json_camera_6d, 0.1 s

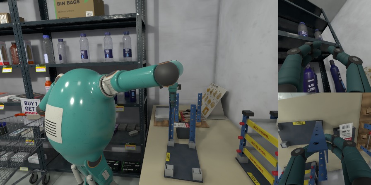R 200 77 928, 3 95 30, 24 -30 92, 0, tips 0 -8 144, 12 5 146, -12 5 146. L -355 -50 1320, 48 -88 6, 75 37 -54, 15, tips 0 17 145, 12 -15 146, -12 -15 146. Base. Camera 539, -3 -98 -21
{"right": {"position": [0.200, 0.077, 0.928], "rotation": [-0.970, -0.040, 0.240, 0.240, -0.298, 0.924], "gripper": 0.000, "thumb": [0.000, -0.008, 0.144], "index": [0.012, 0.005, 0.146], "middle": [-0.012, 0.005, 0.146]}, "left": {"position": [-0.355, -0.050, 1.320], "rotation": [-0.454, -0.306, -0.836, 0.753, 0.370, -0.545], "gripper": 0.015, "thumb": [0.000, 0.017, 0.145], "index": [0.012, -0.015, 0.146], "middle": [-0.012, -0.015, 0.146]}, "base": [0.000, 0.000, 0.000]}

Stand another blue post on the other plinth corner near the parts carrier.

{"right": {"position": [0.200, 0.084, 0.930], "rotation": [-0.970, -0.039, 0.239, 0.240, -0.298, 0.924], "gripper": 0.000, "thumb": [0.000, 0.015, 0.129], "index": [0.012, -0.014, 0.136], "middle": [-0.012, -0.013, 0.135]}, "left": {"position": [-0.355, -0.050, 1.320], "rotation": [-0.455, -0.306, -0.836, 0.753, 0.370, -0.545], "gripper": 0.015, "thumb": [0.000, 0.017, 0.145], "index": [0.012, -0.016, 0.146], "middle": [-0.012, -0.016, 0.146]}, "base": [0.000, 0.000, 0.000]}
